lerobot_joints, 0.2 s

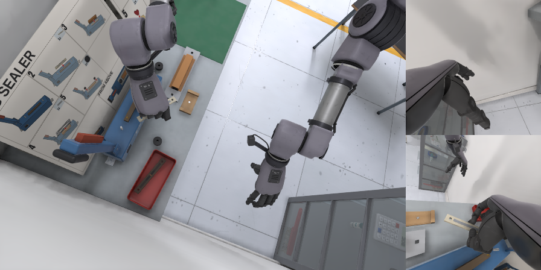R joints -10 25 103 43 -60 -33, 410 -344 93, 0 -1 -100, 83 55 -1, 3, tips 15 32 109, 22 57 110, 5 44 63, -12 43 57, -28 40 51. L joints 29 -16 35 148 31 -154, 568 -19 -3, 0 0 -100, -100 0 0, 96, tips 15 12 123, 26 -105 124, 5 -106 125, -16 -106 122, -40 -102 103. Torso joints 614. Base. Camera 674 -308 774, -29 14 -95, -10 98 18
{"right_j1.pos": -10.0, "right_j2.pos": 25.5, "right_j3.pos": 103.4, "right_j4.pos": 43.4, "right_j5.pos": -59.9, "right_j6.pos": -32.7, "right_grip.pos": 4, "right_thumb_x.pos": 15.3, "right_thumb_y.pos": 32.0, "right_thumb_z.pos": 108.8, "right_index_x.pos": 21.7, "right_index_y.pos": 56.6, "right_index_z.pos": 110.5, "right_middle_x.pos": 5.0, "right_middle_y.pos": 44.3, "right_middle_z.pos": 63.4, "right_ring_x.pos": -11.8, "right_ring_y.pos": 43.1, "right_ring_z.pos": 56.8, "right_little_x.pos": -27.7, "right_little_y.pos": 40.0, "right_little_z.pos": 51.5, "left_j1.pos": 28.8, "left_j2.pos": -16.2, "left_j3.pos": 35.2, "left_j4.pos": 147.6, "left_j5.pos": 30.8, "left_j6.pos": -153.8, "left_grip.pos": 100, "left_thumb_x.pos": 15.0, "left_thumb_y.pos": 12.0, "left_thumb_z.pos": 123.1, "left_index_x.pos": 25.9, "left_index_y.pos": -105.4, "left_index_z.pos": 124.4, "left_middle_x.pos": 5.0, "left_middle_y.pos": -106.2, "left_middle_z.pos": 125.3, "left_ring_x.pos": -16.1, "left_ring_y.pos": -106.3, "left_ring_z.pos": 121.7, "left_little_x.pos": -39.7, "left_little_y.pos": -102.0, "left_little_z.pos": 103.2, "t1.pos": 613.8, "forward.pos": 0.0, "left.pos": 0.0, "turn_left.pos": 0.0}

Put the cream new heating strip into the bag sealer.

{"right_j1.pos": -7.7, "right_j2.pos": 36.7, "right_j3.pos": 98.8, "right_j4.pos": 65.2, "right_j5.pos": -65.5, "right_j6.pos": -53.9, "right_grip.pos": 0, "right_thumb_x.pos": 16.6, "right_thumb_y.pos": 39.5, "right_thumb_z.pos": 105.7, "right_index_x.pos": 21.7, "right_index_y.pos": 49.6, "right_index_z.pos": 106.7, "right_middle_x.pos": 5.0, "right_middle_y.pos": 44.3, "right_middle_z.pos": 62.9, "right_ring_x.pos": -11.7, "right_ring_y.pos": 43.2, "right_ring_z.pos": 56.4, "right_little_x.pos": -27.5, "right_little_y.pos": 40.2, "right_little_z.pos": 51.1, "left_j1.pos": 28.7, "left_j2.pos": -16.1, "left_j3.pos": 35.6, "left_j4.pos": 147.8, "left_j5.pos": 30.9, "left_j6.pos": -154.0, "left_grip.pos": 100, "left_thumb_x.pos": 15.0, "left_thumb_y.pos": 11.9, "left_thumb_z.pos": 123.1, "left_index_x.pos": 25.9, "left_index_y.pos": -105.4, "left_index_z.pos": 124.4, "left_middle_x.pos": 5.0, "left_middle_y.pos": -106.2, "left_middle_z.pos": 125.3, "left_ring_x.pos": -16.1, "left_ring_y.pos": -106.3, "left_ring_z.pos": 121.7, "left_little_x.pos": -39.7, "left_little_y.pos": -102.0, "left_little_z.pos": 103.2, "t1.pos": 613.7, "forward.pos": 0.2, "left.pos": 0.0, "turn_left.pos": 0.0}
